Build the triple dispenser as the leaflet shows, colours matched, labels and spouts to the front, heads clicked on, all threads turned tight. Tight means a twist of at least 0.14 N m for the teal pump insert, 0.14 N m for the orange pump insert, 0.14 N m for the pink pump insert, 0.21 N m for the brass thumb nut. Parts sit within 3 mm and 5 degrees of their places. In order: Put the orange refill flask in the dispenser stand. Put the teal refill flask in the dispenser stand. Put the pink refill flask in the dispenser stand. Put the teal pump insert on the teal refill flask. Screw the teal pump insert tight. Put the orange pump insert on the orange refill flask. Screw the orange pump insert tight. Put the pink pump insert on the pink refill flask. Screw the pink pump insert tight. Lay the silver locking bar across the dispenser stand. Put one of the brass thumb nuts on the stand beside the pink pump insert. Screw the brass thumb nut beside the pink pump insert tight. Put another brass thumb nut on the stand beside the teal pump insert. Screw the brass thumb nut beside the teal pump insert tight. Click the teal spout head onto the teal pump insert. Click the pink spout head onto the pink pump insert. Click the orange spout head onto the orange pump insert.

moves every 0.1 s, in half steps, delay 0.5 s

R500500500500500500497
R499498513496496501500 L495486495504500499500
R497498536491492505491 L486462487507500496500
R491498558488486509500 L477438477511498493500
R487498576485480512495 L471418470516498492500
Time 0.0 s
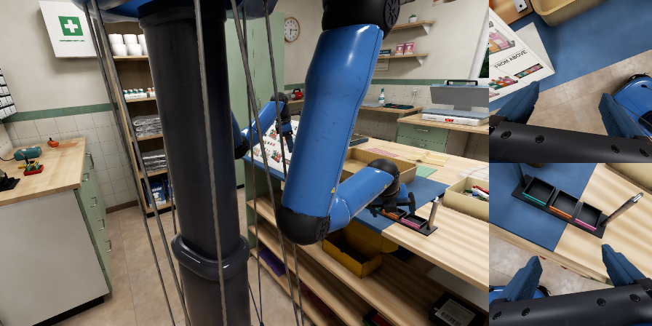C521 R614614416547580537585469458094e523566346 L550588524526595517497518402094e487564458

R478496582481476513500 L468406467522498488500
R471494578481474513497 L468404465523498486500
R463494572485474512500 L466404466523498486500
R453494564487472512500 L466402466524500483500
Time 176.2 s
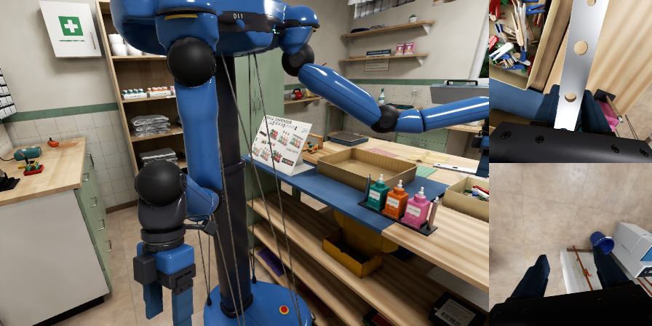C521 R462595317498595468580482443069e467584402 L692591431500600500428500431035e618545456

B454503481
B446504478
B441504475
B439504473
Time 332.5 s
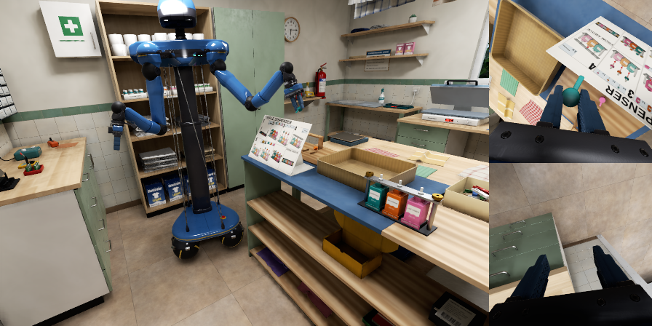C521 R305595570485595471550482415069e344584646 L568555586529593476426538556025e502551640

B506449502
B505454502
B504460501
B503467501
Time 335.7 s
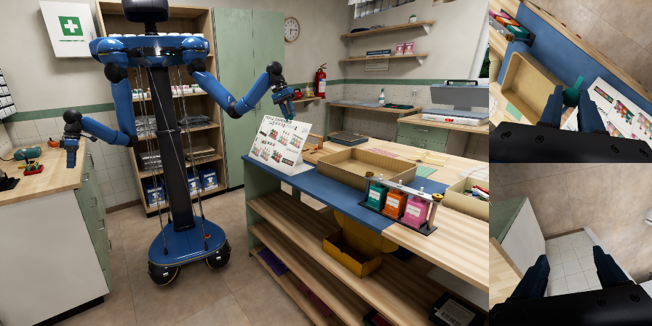C521 R292595507486595471552482417069e329584584 L555555530530593477425538554025e488551582

B539519502
B539519502
B539519501
B539518501
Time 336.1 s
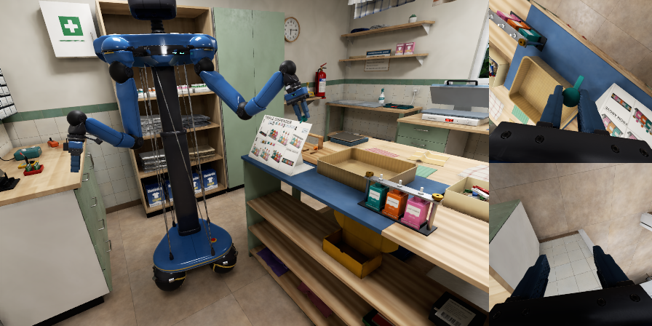C521 R306595494486595471553482417069e343584571 L569555518530593477424538553025e501551570

B538518502
B537518502
L498498501 B537518501
B537517501
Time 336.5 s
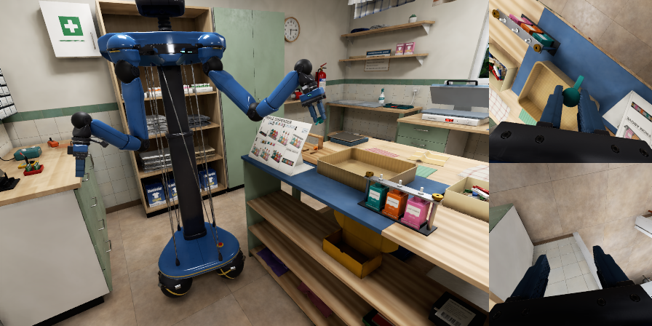C521 R321595480486595471553482417069e357584557 L583556505530593477424538553025e516551557

B535517502
B534516502
B533516501
B531515501
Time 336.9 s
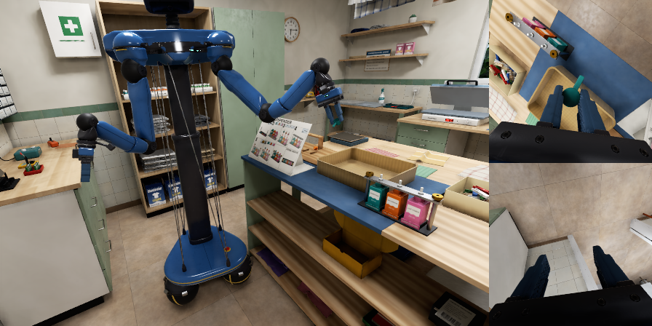C521 R335595467486595471553482417069e371584544 L597555493530593477424538553025e529551545

B529514501
B529513501
B527513501
B525512501
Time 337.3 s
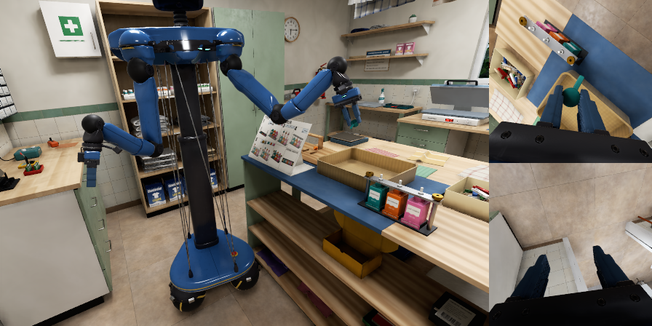C521 R348595455487595471554482418069e383584532 L610556482530593477424538552025e542551534

B523511501
B521510501
B519509501
B517508500
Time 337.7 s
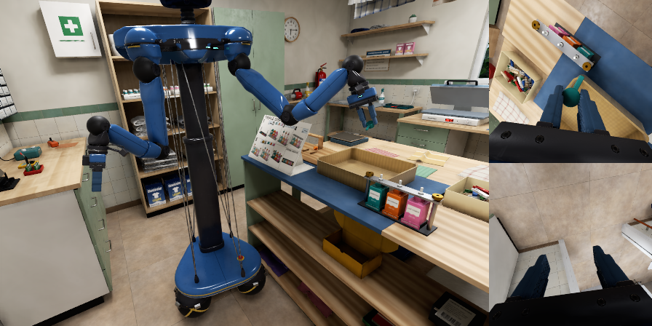C521 R358595445487595471554482418069e393584523 L620555474530593477423538552025e552551524

B515507500
B512506501
B510505501
B508504500
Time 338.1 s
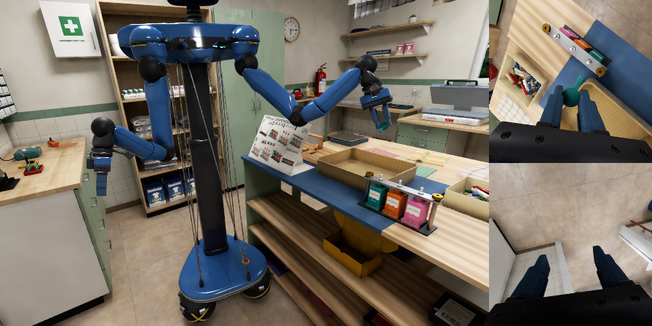C521 R367595438487595471554482418069e401584515 L628556467530593478423538552025e560551518

B506502500
hold
hold
hold
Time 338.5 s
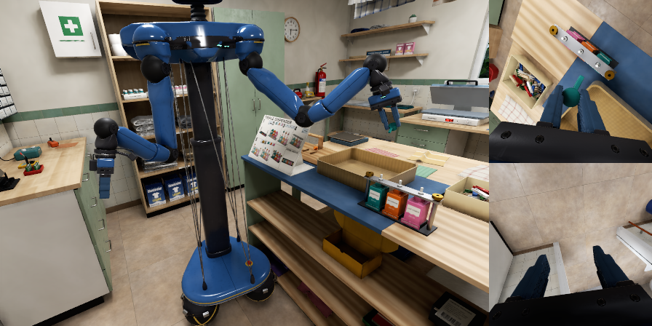C521 R371595433487595471554482418069e406584511 L633556463530593478423538552025e565551513

hold
hold
hold
hold
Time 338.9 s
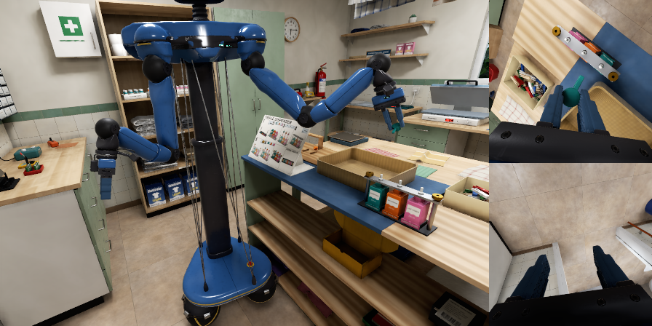C521 R372595432487595471554482418069e407584510 L634556462530593478423538552025e566551512

hold
hold
hold
L496514501498502507500
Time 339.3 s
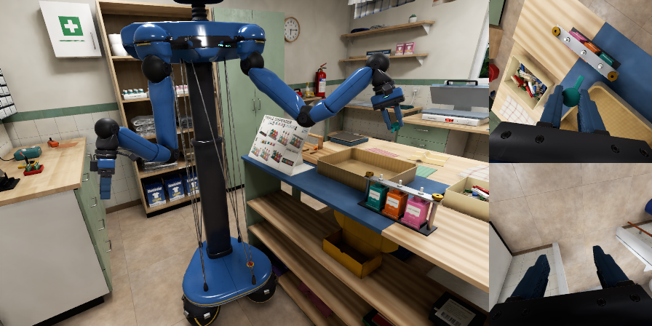C521 R372595432487595471554482418069e407584510 L634555462530593477423538552025e566551512

L493534498496502516500
L491552496494504522500
L489560497491506527500
L487564497489506530500
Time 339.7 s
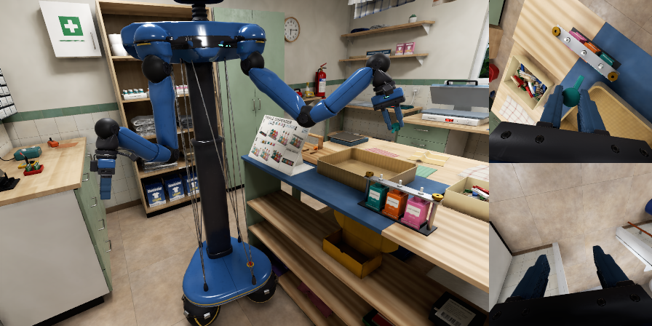C521 R372595432487595471554482418069e407584510 L634555462530593478423538552025e566551512

L487564497489504530500
L487562497491504529500
L487562497491506529500
L486562495489506530500
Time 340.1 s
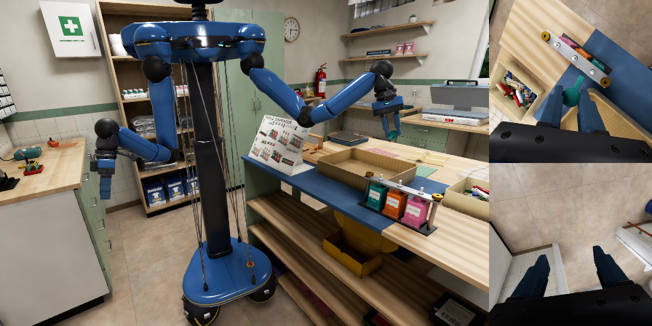C521 R372595432487595471554482418069e407584510 L632566461514595473420527553025e567552515

L487560497489504528500
L489550497492504523500
L491536498494504516500
L496518501496502509500
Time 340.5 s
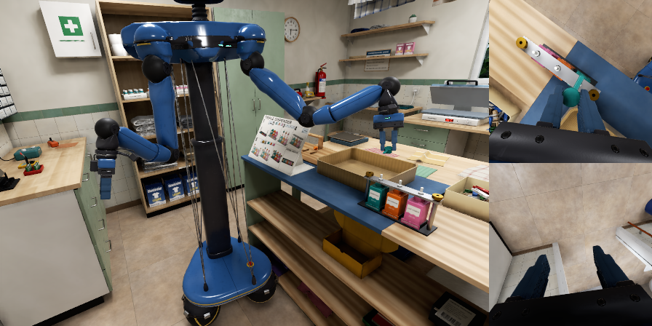C521 R372595432487595471554482418069e407584510 L629580460491594466417512555025e569552519

hold
hold
hold
L500514500500504500500
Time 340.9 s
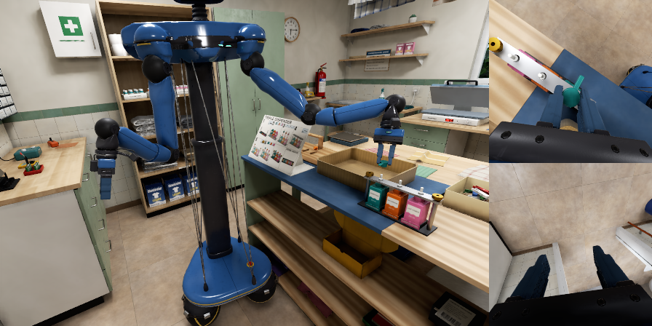C521 R372595432487595471554482418069e407584510 L627592460473588461418501557025e572549520

L500526500500508500500
L500526500500506500500
L500520500
L498516501
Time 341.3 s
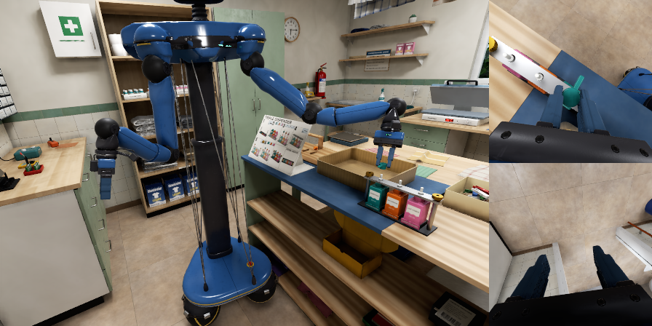C521 R372595432487595471554482418069e407584510 L626592460472587460418500557025e573549521

L498516501
L500516500
L500518500
L500522500
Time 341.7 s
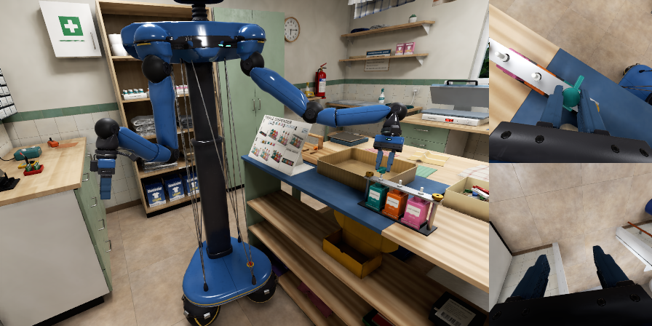C521 R372595432487595471554482418069e407584510 L627598460471587461420500560025e573548520

L500524500
L500524500
hold
hold
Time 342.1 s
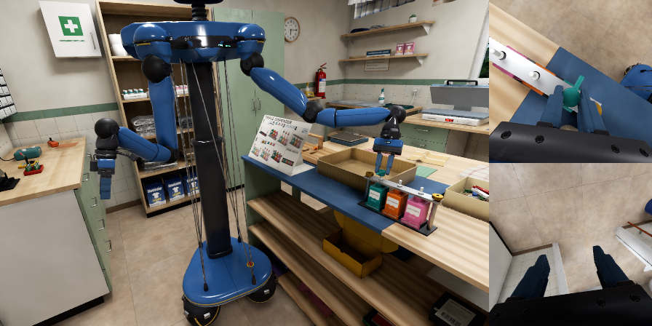C521 R372595432487595471554482418069e407584510 L626600460471587461420501560025e573548520

L498504501
L498496501
L499494498
hold
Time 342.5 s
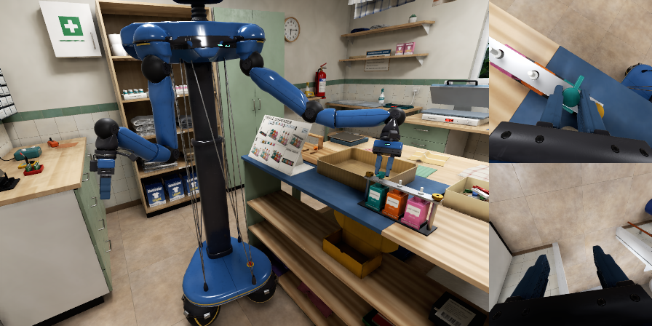C521 R372595432487595471554482418069e407584510 L627602460471587460420501560025e574547520

hold
hold
L498498501
L500500500500500500514
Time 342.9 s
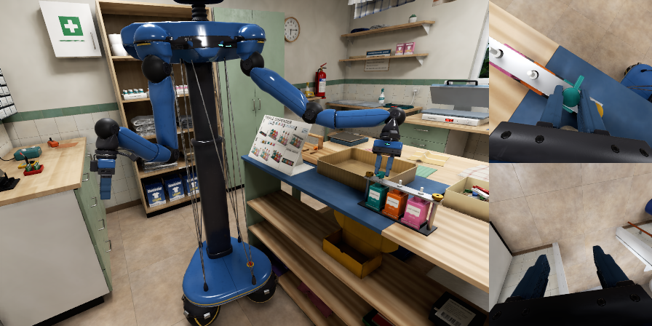C521 R372595432487595471554482418069e407584510 L627601459471587461420500560025e573548520

hold
hold
hold
hold
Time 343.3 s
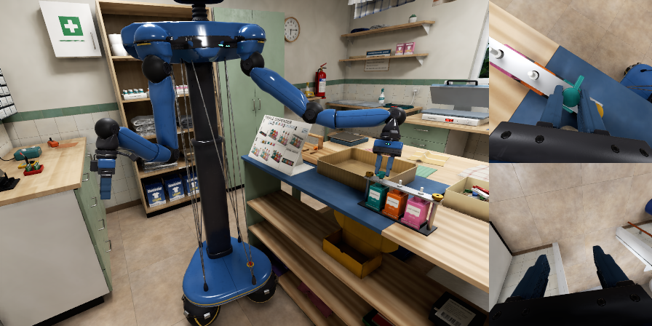C521 R372595432487595471554482418069e407584510 L626601459471587461420500560025e573548520

hold
L501498502
L503482510501500496500
L503466520503500489500
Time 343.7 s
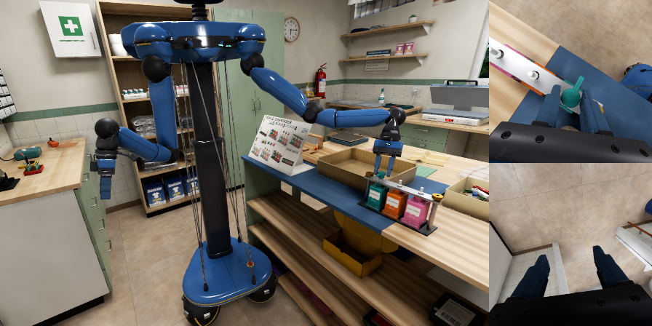C521 R372595432487595471554482418069e407584510 L626601459471587461420500560039e573548520

L497462526507498480500
L488464526509494471500
L481468524510494466500
L478468525507494465500
L472464528505494464500
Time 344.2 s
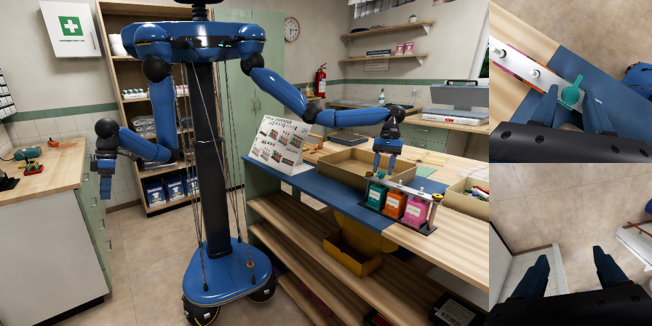C521 R372595432487595471554482418069e407584510 L627597461475589462420503560039e571551521

L465458532505494464500
L457448540501494467500
L448440545498496468500
L442434546494496469500
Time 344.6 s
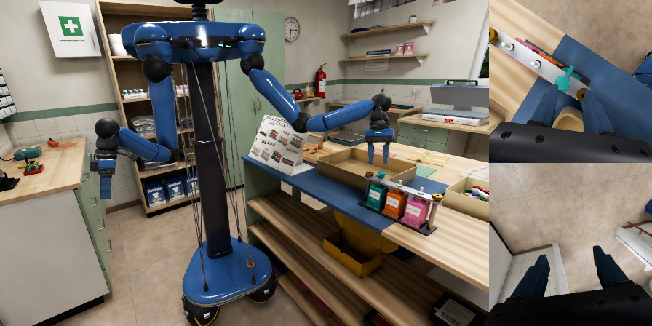C521 R372595432487595471554482418069e407584510 L624590467499594467420519557039e560563524

L440432547492496471500
L438432548492496471500
L442434546491498473500
L452444538492498477500
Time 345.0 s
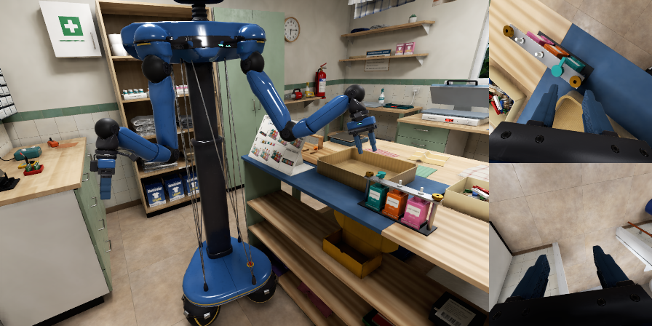C521 R372595432487595471554482418069e407584510 L614578476526591468426540554039e546573530

L464460528495498483500
L481478515
L497494503499500498500
L502500499
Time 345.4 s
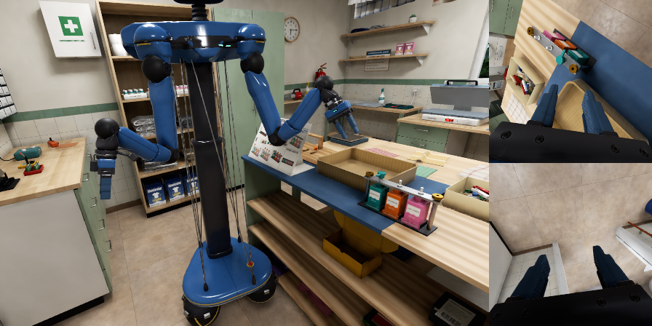C521 R372595432487595471554482418069e407584510 L601563486546581463436559548039e534579537

hold
L500500500
B496499500
B490496500
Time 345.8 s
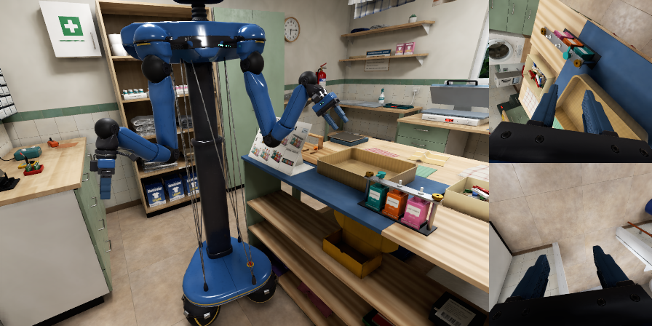C521 R372595432487595471554482418069e407584510 L596557490553575461440566546039e530580539

B482494500
B475492499
B468489499
B462487499
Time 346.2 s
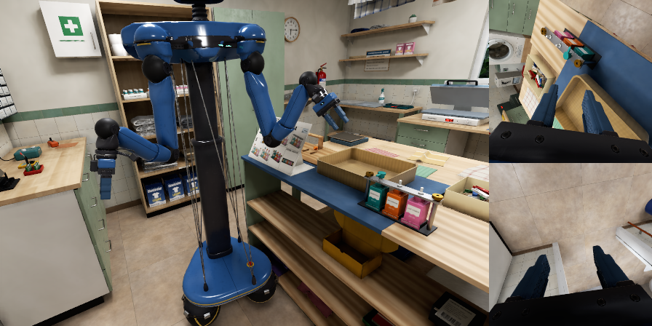C521 R372595432487595471554482418069e407584510 L596558490553576461440565546039e530580539

B457485499
B452483499
B447482499
B443481498
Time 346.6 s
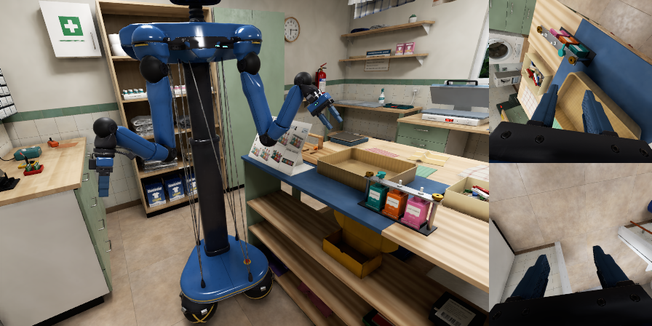C521 R365595441487595471554482418069e399584519 L589558498552576461440565546039e523580547

B440480498
B438479499
B436478499
B436478498
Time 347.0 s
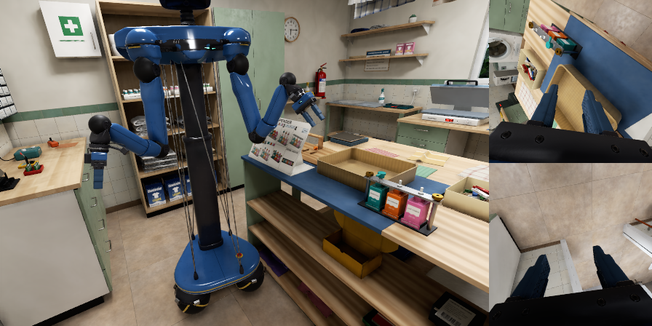C521 R350595458487595471554482418069e385584536 L574558515552576461440565547039e508580564

B436478498
B437478499
B438479499
B441480499
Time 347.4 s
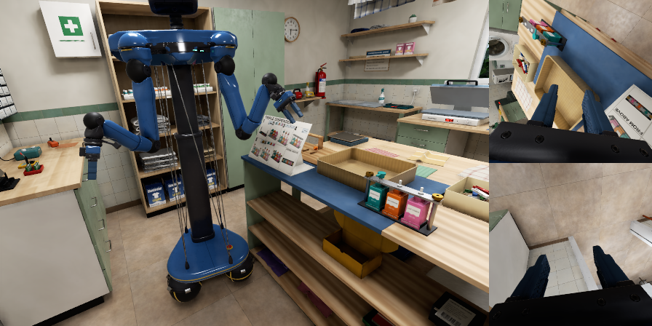C521 R330595481487595471554482418069e366584558 L555558537552576461441565547039e489580586

B445481498
B449483499
B454485499
B459486499
